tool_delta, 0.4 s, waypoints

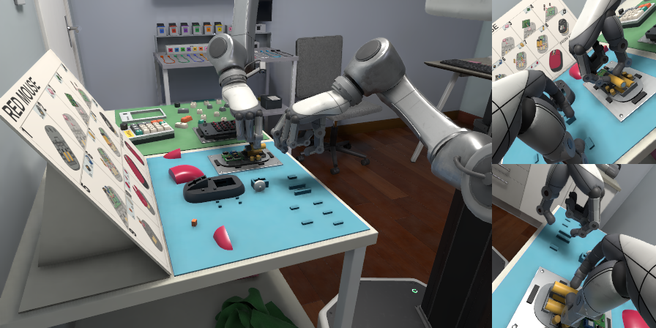R 18 324 762, 11 99 -5, 25 -8 -97, 1, tips 18 38 123, 19 62 124, 7 48 70, -11 45 62. L 106 304 683, -16 99 3, 97 16 16, 20, tips 16 -25 122, 17 -76 124, 7 -47 80, -10 -44 71. Base. Camera 363, 0 44 90, 100 0 0

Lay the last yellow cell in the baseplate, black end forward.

R495500512501505502499t501505498i501495498m500500500r500499500 Lt500500500i500500500m500500500r500500500
